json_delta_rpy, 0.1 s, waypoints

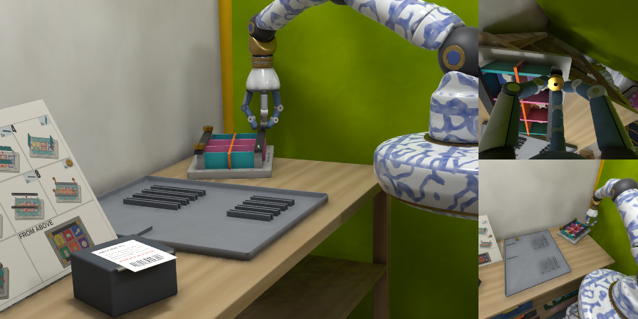R 618 -244 883, 0 3 -100, -100 2 0, 17, tips 0 -25 148, 10 10 145, -10 4 144. Base. Camera -255 1605 1286, 44 -86 -24, -89 -45 -4

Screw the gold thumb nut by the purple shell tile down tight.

{"arm": {"position": {"x": -14.6, "y": 10.9, "z": -0.6}, "rotation": {"roll": 0.1, "pitch": 0.6, "yaw": -1.7}, "grip": 0.02, "thumb": {"thumb_x": 0.0, "thumb_y": 20.5, "thumb_z": -8.9}, "index": {"index_x": -6.0, "index_y": -13.0, "index_z": -6.0}, "middle": {"middle_x": 3.6, "middle_y": -6.0, "middle_z": -3.1}}, "base": {"forward": -0.2, "left": 0.1, "turn_left": 0.0}}
